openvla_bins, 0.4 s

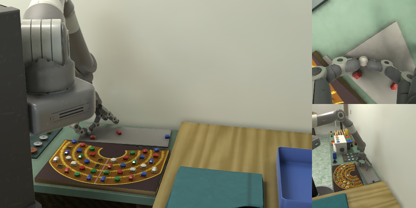R -266 107 2043, 2 91 41, 68 -31 66, 13, tips 0 -20 158, 30 118 162, 0 16 160, -30 122 160. Base. Camera 892, 2 -93 -37

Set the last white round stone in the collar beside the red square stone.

143 127 80 128 128 128 16 128 128 128 128 128 128 128 128 128 128 127 129 128 128 128
